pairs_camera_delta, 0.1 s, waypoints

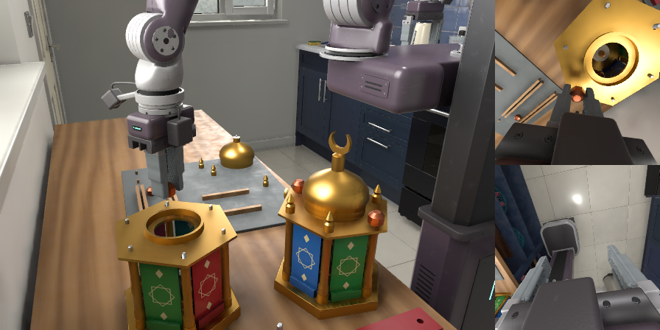R 506 -350 1178, 0 92 39, 92 -15 36, 94. L -127 32 635, 0 92 39, -55 32 -77, 23. Base. Camera 464, 0 -92 -39

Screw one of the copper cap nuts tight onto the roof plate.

R: position x=+0 y=+0 z=+0 rotation rx=+0.0 ry=+0.0 rz=+0.0 | L: position x=-4 y=+4 z=+5 grip=-23 | base forward=+0 left=+0 turn_left=+0.0
